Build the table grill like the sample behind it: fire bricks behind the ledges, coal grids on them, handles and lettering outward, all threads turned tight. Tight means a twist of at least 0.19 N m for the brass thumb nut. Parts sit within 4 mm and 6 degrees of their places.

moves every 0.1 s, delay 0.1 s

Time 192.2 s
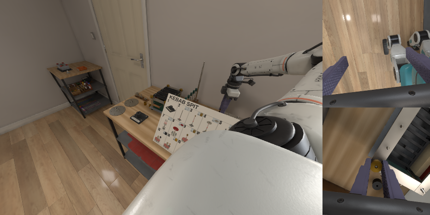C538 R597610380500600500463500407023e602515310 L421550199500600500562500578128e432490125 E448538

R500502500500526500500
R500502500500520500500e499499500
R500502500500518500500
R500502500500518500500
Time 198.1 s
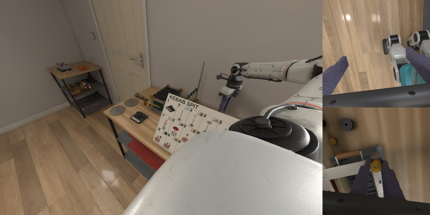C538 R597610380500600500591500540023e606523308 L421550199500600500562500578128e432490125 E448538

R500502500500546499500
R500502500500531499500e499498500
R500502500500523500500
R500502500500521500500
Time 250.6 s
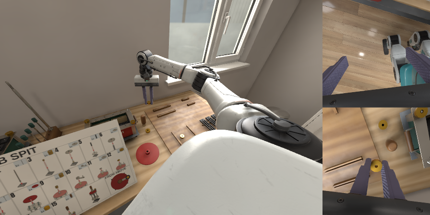C538 R480597386500600500400500500023e542544347 L421551199500600500562500578128e432490125 E448538

hold
hold
B500500501
B500500511
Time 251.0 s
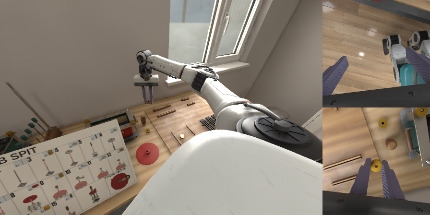C538 R480598387500600500400500500023e543544347 L421551199500600500562500578128e432490125 E448538

B500500528
R498499499 L500500499 B500500542
B500500546
B500500538
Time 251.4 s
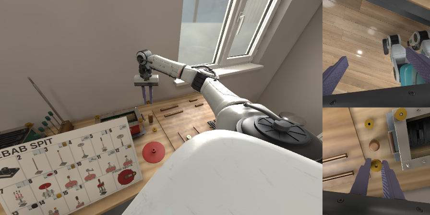C538 R480597387500600500400500500023e542544347 L421551199500600500562500578128e432490125 E448538

B500500520
R501501501
R502501501 L500500501
hold
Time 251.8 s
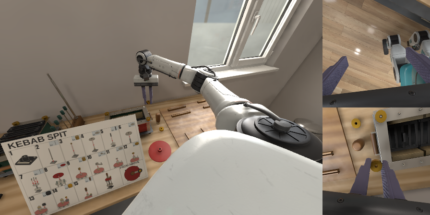C538 R480598387500600500400500500023e542544347 L421551199500600500562500578128e432490124 E448538

hold
hold
R493500505500495500500
R486500511500489500500
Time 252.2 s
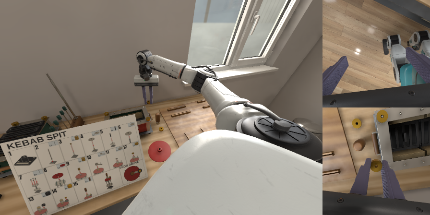C538 R479598388500600500400500497023e541544347 L421551199500600500562500578128e432490125 E448538

R477502517500483500500
R473505520500479500500
R479507515501483500500
R488507509502491500500
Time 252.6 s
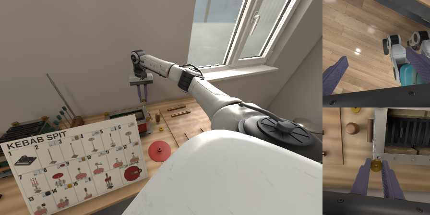C538 R470599394500600499404500473023e529542346 L421551199500600500562500578128e432490125 E448538

R496504504501496500500
hold
hold
R501501498
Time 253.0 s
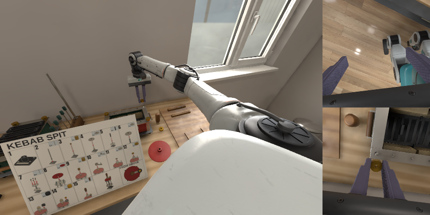C538 R469601396500600500405500468023e524542346 L421551199500600500562500578128e432490125 E448538

R503503495
R503506493500500501500
R503509493
R502509495
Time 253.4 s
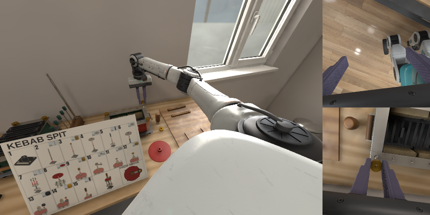C538 R469603394500600501405500468023e527543346 L421551199500600500562500578128e432490125 E448538

R501508498
hold
hold
R499500500
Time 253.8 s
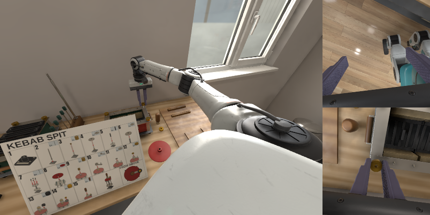C538 R470605393500600500405500468023e529545346 L421551199500600500562500578128e432490125 E448538

hold
hold
R500502500
R501504500
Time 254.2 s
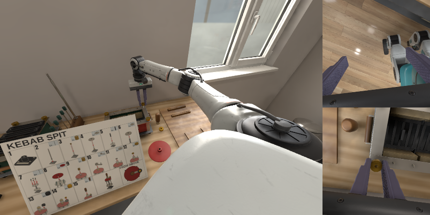C538 R470605393500600500405500468023e529545346 L421551199500600500562500578128e432490125 E448538

R501505500
R500505500
R500506500
R500507501
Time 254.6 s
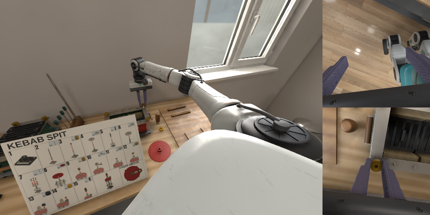C538 R470608393500600500405500468023e529546346 L421551199500600500562500578128e432490125 E448538

R500505501
R499504501
hold
hold
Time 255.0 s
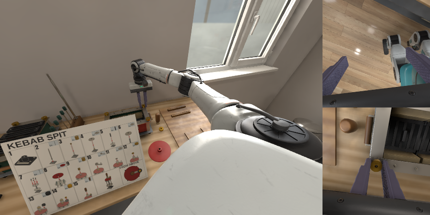C538 R470609393500600500405500468023e529547346 L421551199500600500562500578128e432490125 E448538

R500503501500524500500
R500503501500548500500
R500503501500557500500
R499503501500558500500
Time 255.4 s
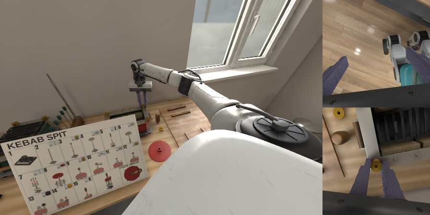C538 R470609393500600500401500513023e529547346 L421551199500600500562500578128e432490125 E448538

R499503501500558500500
R499503501500558500500
R499503501500558500500
R499503501500559500500
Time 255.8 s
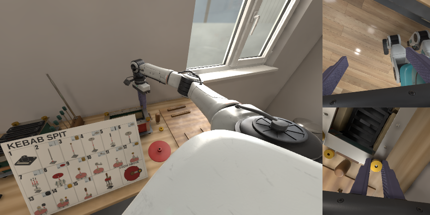C538 R470609393500600500455500589023e528548346 L421551199500600500562500578128e432490125 E448538

R499503501500559500500
R499503501500558500500
R499503501500558500500
R499503501500558500500
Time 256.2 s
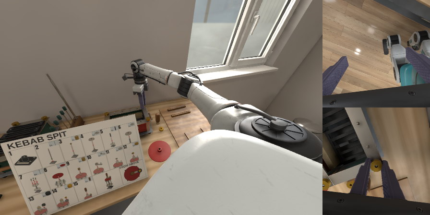C538 R470609393500600500540500592023e528549346 L421551199500600500562500578128e432490125 E448538

R499503501500558500500
R499503501500558500500
R499503501500558500500
R499503501500558500500
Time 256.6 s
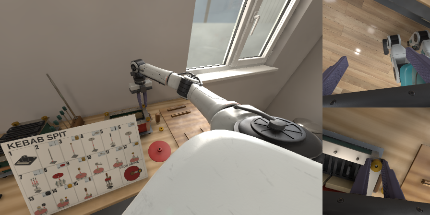C538 R470609393500600500596500528023e528550346 L421551199500600500562500578128e432490125 E448538

R499503501500559500500
R499503501500559500500
R499503501500558500500
R499503501500558500500
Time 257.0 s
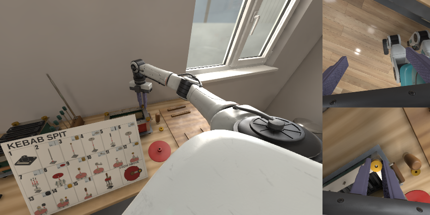C538 R470609393500600500589500454023e528551346 L421551199500600500562500578128e432490125 E448538

R500503501500558500500
R500503501500558500500
R500503501500558500500
R500503501500554500500
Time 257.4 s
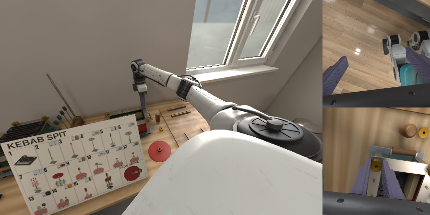C538 R470609393500600500522500402023e528552345 L421551199500600500562500578128e432490125 E448538

R500503501500534500500
R500503501500513500500
hold
hold
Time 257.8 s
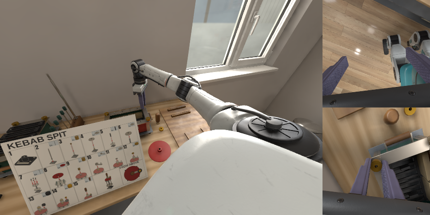C538 R470609393500600500481500402023e527553345 L421551199500600500562500578128e432490125 E448538

R500501500
hold
hold
hold
R500500500
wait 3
R500500500500500500510
hold
hold
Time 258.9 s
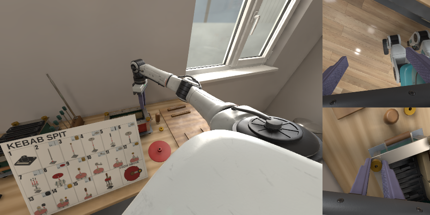C538 R470609392500600500481500402023e528552345 L421551199500600500562500578128e432490125 E448538

hold
hold
R500501500500485500500
R500502501500463500500
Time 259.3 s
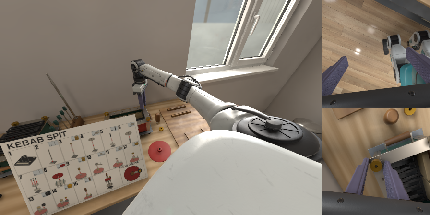C538 R470609392500600500481500402033e528552345 L421551199500600500562500578128e432490125 E448538

R500502501500449500500
R500501501500445500500
R500500500500444500500
R500500500500444500500
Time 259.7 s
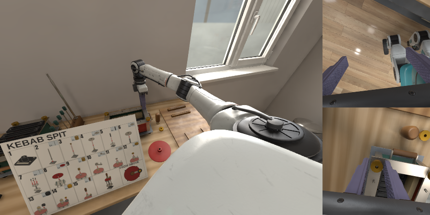C538 R470610393500600500556500417033e528551345 L421551199500600500562500578128e432490125 E448538

R500500500501444500500
R500500500500445500500
R500500500500445500500
R500500500500444500500
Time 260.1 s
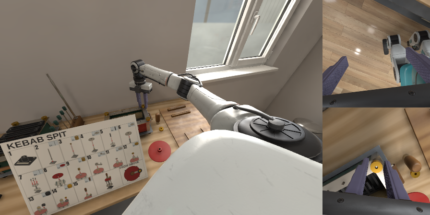C538 R470610393500600500597500477033e528550346 L421551199500600500562500578128e432490125 E448538

R500500500500444500500
R500500500500444500500
R500500500500445500500
R500500500500445500500
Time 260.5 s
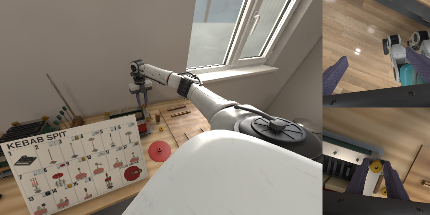C538 R470610393500600500582500558033e528549346 L421551199500600500562500578128e432490125 E448538

R500500500500444500500
R500500500500444500500
R500500500500444500500
R500500500500444500500
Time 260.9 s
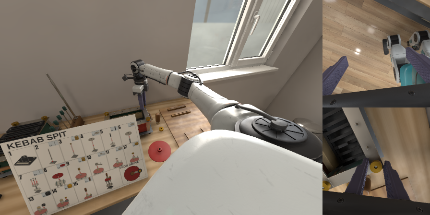C538 R470610393500600500511500599033e529548346 L421551199500600500562500578128e432490125 E448538

R500500500500445500500
R500500500500445500500
R500500500500444500500
R500500500500444500500
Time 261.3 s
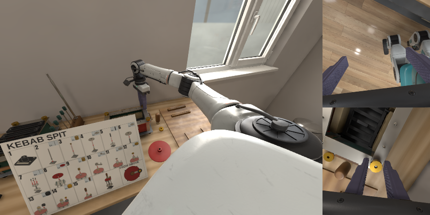C538 R470610393500600501433499574033e529547346 L421551199500600500562500578128e432490125 E448538

R500500500500445499500
R500500500500445499500
R499500500500444500500
R500500500500444500467
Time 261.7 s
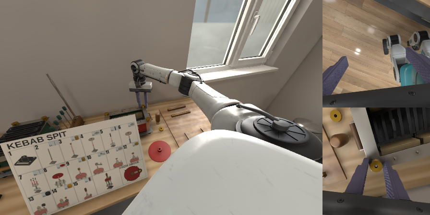C538 R470610393500600500400500500033e529546346 L421551199500600500562500578128e432490125 E448538

R500500500500459500500
R500500500500482500500
hold
hold
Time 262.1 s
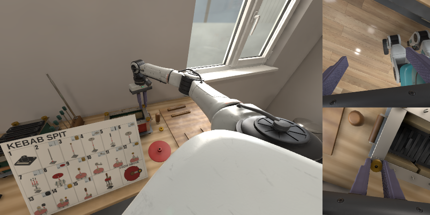C538 R470610393500600500417500444023e529546346 L421551199500600500562500578128e432490125 E448538

hold
R500500500500523500500
R500500500500547500500
R500500500500555500500
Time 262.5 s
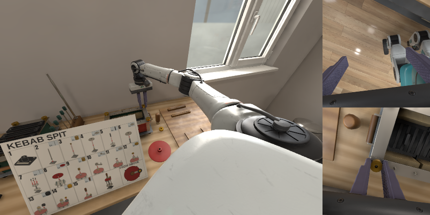C538 R470610393500600500403500476023e529546346 L421551199500600500562500578128e432490125 E448538

R500500500500555500500
R500500500500556500500
R500500500500556500500
R499500500500556500500
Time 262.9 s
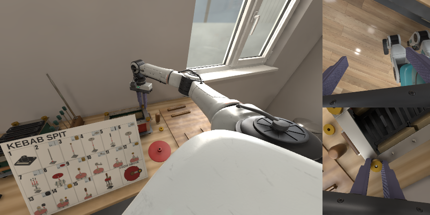C538 R470610393500600500412500548023e529547346 L421551199500600500562500578128e432490125 E448538

R499500500500556500500
R499500500500555501500
R499500500500555501500
R499500501500556500500
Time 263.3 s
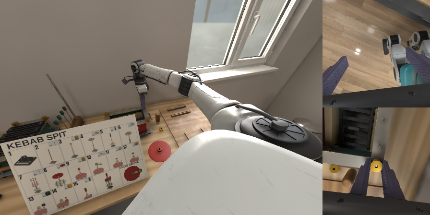C538 R470610392500600500477500597023e529548346 L421551199500600500562500578128e432490125 E448538

R498500501500556500500
R498500501500556501500
R499501501501556501500
R499501502501556501500
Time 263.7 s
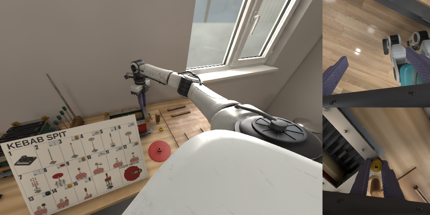C538 R470610392500600500558500582023e528548346 L421551199500600500562500578128e432490125 E448538

R499501502501556500500
R499501502501556500500
R499501502501555500500
R499501502501555500500
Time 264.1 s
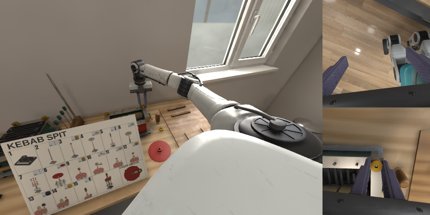C538 R470610392500600500599500511023e528549346 L421551199500600500562500578128e432490125 E448538

R500501502501556500500
R500501502501556500500
R500501502500556500500
R500501502500556500500
